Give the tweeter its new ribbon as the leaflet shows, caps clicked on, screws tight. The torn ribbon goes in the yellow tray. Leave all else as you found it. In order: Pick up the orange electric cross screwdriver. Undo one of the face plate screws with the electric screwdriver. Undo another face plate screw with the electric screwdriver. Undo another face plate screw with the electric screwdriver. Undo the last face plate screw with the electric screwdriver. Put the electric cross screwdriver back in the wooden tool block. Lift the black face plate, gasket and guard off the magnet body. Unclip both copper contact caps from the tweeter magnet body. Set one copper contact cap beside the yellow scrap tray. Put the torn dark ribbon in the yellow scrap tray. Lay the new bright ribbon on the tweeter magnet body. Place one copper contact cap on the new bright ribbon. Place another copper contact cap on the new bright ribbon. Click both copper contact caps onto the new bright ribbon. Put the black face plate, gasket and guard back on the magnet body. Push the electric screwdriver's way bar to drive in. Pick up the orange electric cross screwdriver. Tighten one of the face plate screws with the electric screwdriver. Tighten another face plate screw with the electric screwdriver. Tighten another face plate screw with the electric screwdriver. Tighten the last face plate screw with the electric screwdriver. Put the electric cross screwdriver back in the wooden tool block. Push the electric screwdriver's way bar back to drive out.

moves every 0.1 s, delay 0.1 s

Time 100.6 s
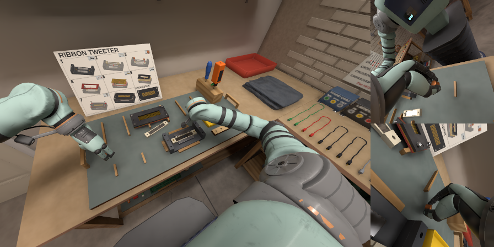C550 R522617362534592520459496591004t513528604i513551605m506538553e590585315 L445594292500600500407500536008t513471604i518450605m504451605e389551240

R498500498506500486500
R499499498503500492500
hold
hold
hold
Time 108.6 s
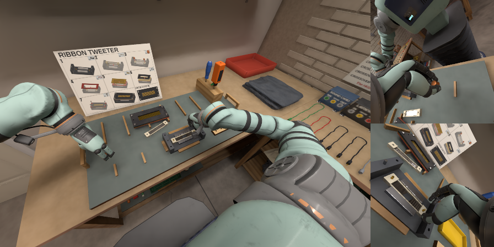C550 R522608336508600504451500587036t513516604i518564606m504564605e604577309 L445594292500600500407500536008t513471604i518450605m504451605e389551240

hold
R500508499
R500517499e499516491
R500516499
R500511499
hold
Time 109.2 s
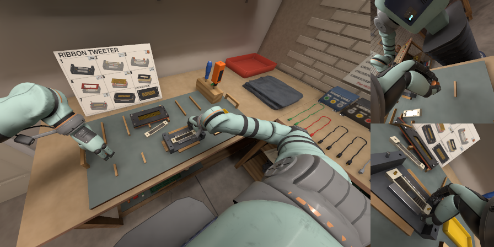C550 R522614336508600504451500587037t513514604i518564605m504564605e604582306 L445594292500600500407500536008t513471604i518450605m504451605e389551240

R500500498
Rt500502500i500497500m500497500
Rt500504500i500495500m500495500
Rt500504500i500494500m500495500
Rt500504500i500494500m500495500
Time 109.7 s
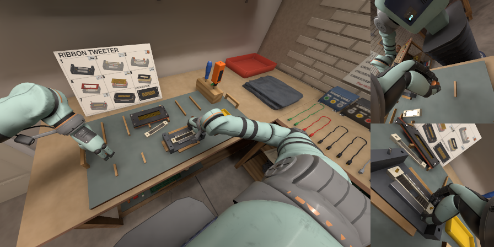C550 R522615336508600504451500587032t513517604i517562606m504560605e604582306 L445594292500600500407500536008t513471604i518450605m504451605e389551240

Rt500504500i500494500m500495500
Ri500493499m500495500
Rt500503500i500493499m500495500
Rt500504501i500494500m500500499
Rt500501500i501500500m500501499
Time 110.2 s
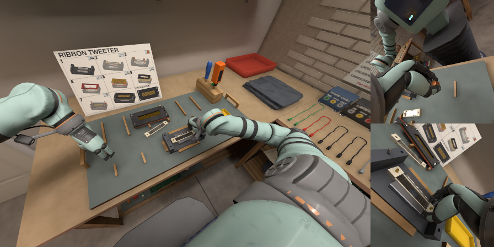C550 R522615336508600505451500587022t513521604i517555605m504555606e604582306 L445594292500600500407500536008t513471604i518450605m504451605e389551240

Rt500505499i500496499m500497499
Rt501511497i500492497m500494499
Rt501515495i500488496m500492498
R500499499499500501500
R501498499497500504500t501515496i500488497m500492498
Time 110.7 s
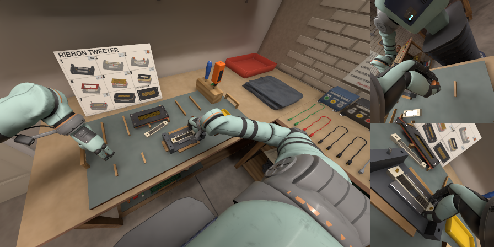C550 R522615336507600504451500587019t513523604i518554605m503555605e604582306 L445594292500600500407500536008t513471604i518450605m504451605e389551240

R501497499496500508500
R501497499495500509500t501513497i499490497m500494498
R502495499496499508500t501515496m500493498
R501494499497500506500t501516495i499489496
R501492499498500504500
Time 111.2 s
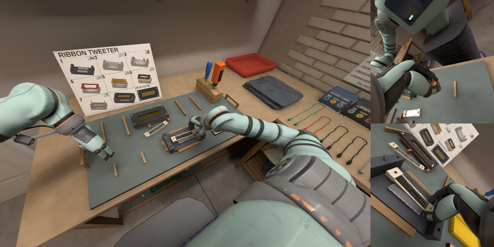C550 R522614336494600497451500587019t513523604i517554605m503554606e609579302 L445594292500600500407500536008t513471604i518450605m504451605e389551240

R501491498499500503500t501513496i500491497m501494498
R500490498t501511497i500492498
R500488498500500499500t501513496i500490497
R500484498501500498500t501515496i500489497m500493497
R500478499502500497500i500489496
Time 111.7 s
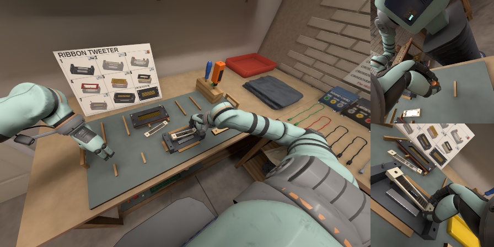C550 R522611336491600495451500587019t513523604i517554606m504554606e610577302 L445594292500600500407500536008t513471604i518450605m504451605e389551240

R503474502502500495500t501511497i500493498m500495498
R514480511502500496500
R526490521502500498500e515485488
R535496527501500499500t501513497i499493498e518492480
R540498530501500498500t501514496i499491497m500495498e517496479
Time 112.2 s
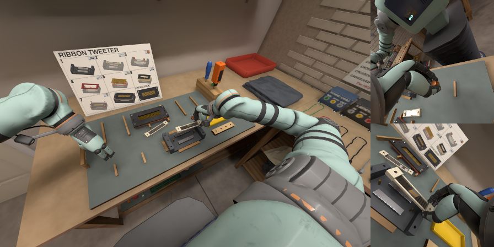C550 R530601343497600499451500587019t513522604i518554605m503554605e616566301 L445594292500600500407500536008t513471604i518450605m504451605e389551240

R541499531t501516496i499490497m500494498e512499482
R539500531t501517495e509502485
R538502529501500498500e506504488
R537505527e503505492
R535509523502501498500e502509492
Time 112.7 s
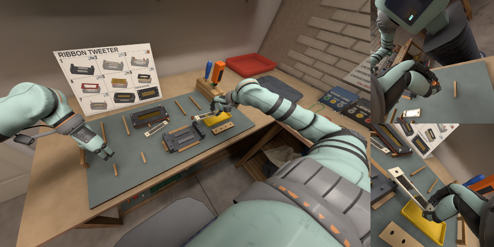C550 R552602360499600499450501587019t513522604i517554605m503554605e620567293 L445594292500600500407500536008t513471604i518450605m504451605e389551240

R532513518502501497500e501512492
R527513514
R520510510501500498500
R511505504
hold
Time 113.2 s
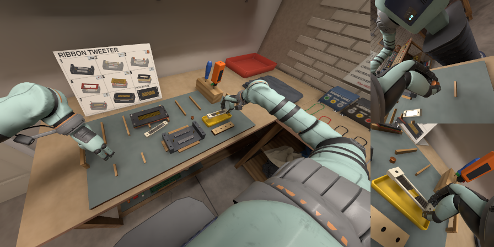C550 R567609369503600501451501587019t513522604i517554605m503554605e621571290 L445594292500600500407500536008t513471604i518450605m504451605e389551240

Rt500514496i500491497m501495498
Rt500511497i500493497
R500498499
R500498499501500500500i500493498m500496499
R499503499501499499500
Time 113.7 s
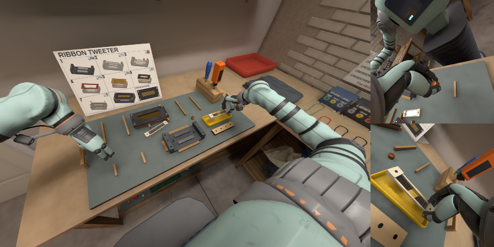C550 R567609370503600501451500587019t513522604i517553605m504554605e621571289 L445594292500600500407500536008t513471604i518450605m504451605e389551240

R498512500502498498500
R498516500502497498500
R499513499
R500509499501500500500
R500504499
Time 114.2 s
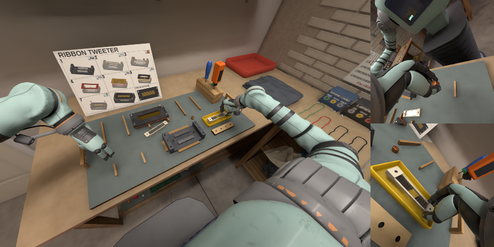C550 R567616370505600504448500586019t513522604i518554605m504554606e619576289 L445594292500600500407500536008t513471604i518450605m504451605e389551240

R500502498t500506499i500496499m500498499
Rt500499500i500499500m500501500
Ri500501500
Rt500498500i500502500m500503500
Rt500497500i500502500m500504500
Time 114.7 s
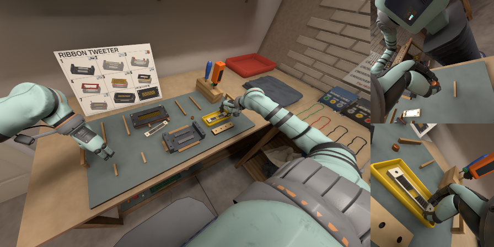C550 R567616370505600504449499586020t512522604i518555606m503554606e619576289 L445594293500600500407500536008t513471604i518450605m504451605e389551241

Rt500496500i500502500m500505500
Rt500494500m500505500
Rt500493501m500506501
Rt500492501m500507501
Rt500491501m500508502
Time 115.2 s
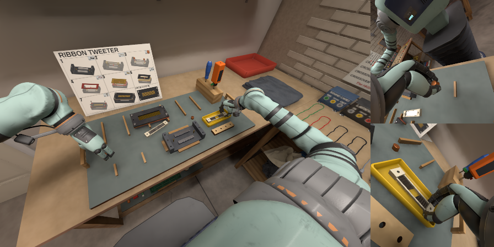C550 R567616370505600504449499586021t512522604i518558606m503554605e619576289 L445594293500600500407500536008t513471604i518450605m504451605e389551241

Rt500490501m500509502
Rt501489501
Rt501488501m501510502
Rt501487501m501511502
Rt500486501m501512502
Rt500485501m500513502
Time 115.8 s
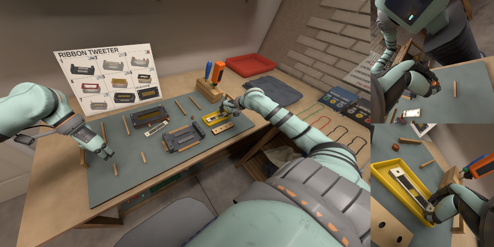C550 R567616370505600504449499586021t513522604i518558606m504554605e619576289 L445594293500600500407500536008t513471604i518450605m504451605e389551241

R500494498
R499482498t500484501m500514502
R494475496500499500500t500482500i500505500m500517500
R484475493500498500500t500491500i500506500m500510499
R471481488499498501500t500505500m499499499e496493512
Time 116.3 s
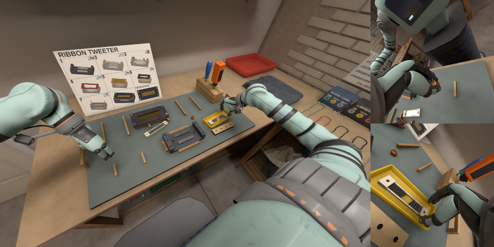C550 R565609369505600504448499585048t513505605i518560606m504571606e620570291 L445594292500600500407500536008t513471604i518450605m504451605e389551240

R459490483499497501500t500510500m499493499
R453496481500497501500t500509500m500493500
R452498480500496501500m500496500
R451498480499496501500m500498500e482507523
R452498480499497501500e477512524
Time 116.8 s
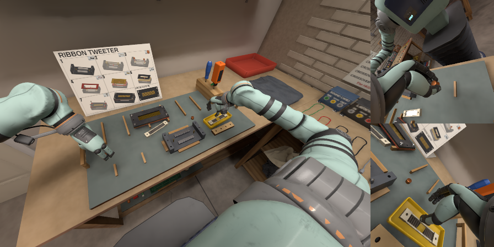C550 R541606360504600504443499582038t513514605i518564606m503565606e614571301 L445594292500600500407500536008t513471604i518450605m504451605e389551240

R452498480499496501500e473514525
R451498480499496501500e469515525
R451498480499496501500e465516524
R451498480499496502500e462517522
R452499480499497502500e460517520
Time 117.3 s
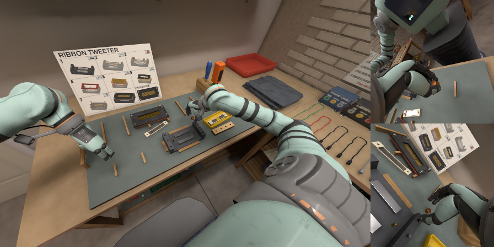C550 R515606350503600502438500578038t513514605i518564606m503565605e596579314 L445594292500600500407500536008t513471604i518450605m504451605e389551240

R452498480500497501500e457516519
R452497480500496501500e454514516
R452498481499496501500e453513513
R453498481499496501500
R453498480499496501500
